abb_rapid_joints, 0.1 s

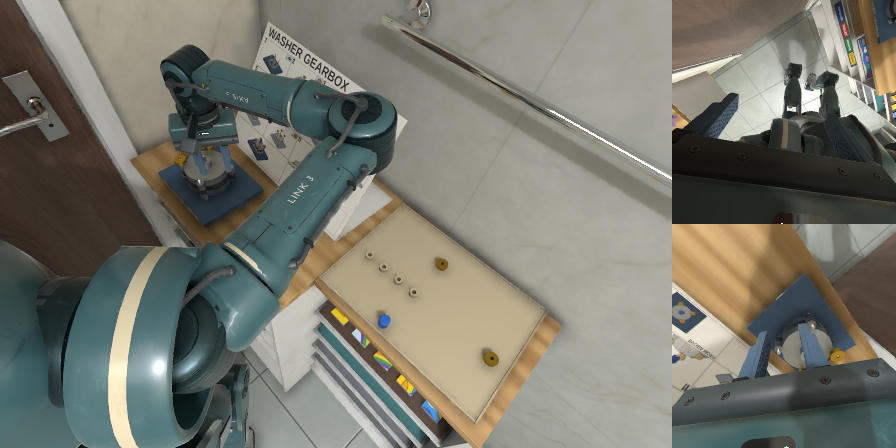R joints 100 39 -101 102 -83 84 49, 456 -152 134, 0 0 -100, -24 97 0, 37. L joints 166 54 -110 110 -33 115 -119, 240 243 453, 0 0 -100, 0 -100 0, 110. Torso joints 373. Base. Camera -56 -344 679, 57 -7 -82, -2 -100 8
T_ROB_R: MoveAbsJ [100.3,38.8,-100.5,102.5,-83.1,84.4,48.7], vmax, fine, tool0;
T_ROB_R: g_MoveTo 37.0;
T_ROB_L: MoveAbsJ [166.5,54.0,-110.3,109.6,-32.9,115.3,-119.0], vmax, fine, tool0;
T_ROB_L: g_MoveTo 110.0;
Set_torso [372.8];
Set_base [0.0,0.0,0.0];

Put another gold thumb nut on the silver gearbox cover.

T_ROB_R: MoveAbsJ [100.4,49.1,-101.0,111.3,-84.6,85.1,39.1], vmax, fine, tool0;
